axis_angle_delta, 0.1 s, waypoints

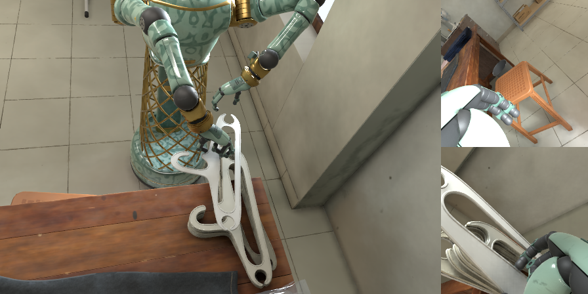R 521 8 98, 11 -6 -99, 41 91 0, 21, tips 14 16 91, 14 61 92, 5 38 52. L 308 99 57, 0 0 -100, -20 98 0, 55, tips 13 -6 105, 18 -73 105, 4 -73 105. Camera 995 -214 847, -53 26 -80, 22 96 17

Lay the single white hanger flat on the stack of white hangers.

right position: -0.5 3.6 -3.3; rotation: -0.01 -0.07 1.00 11.7; gripper: 0.6; thumb: 0.0 0.8 -0.2; index: 0.2 -0.8 -0.3; middle: 0.0 0.0 0.1
left position: -0.1 -0.7 0.0; rotation: -0.04 0.01 -1.00 14.1; gripper: 5.5; thumb: 0.0 0.0 0.0; index: 0.0 -0.1 0.0; middle: 0.0 0.0 0.0
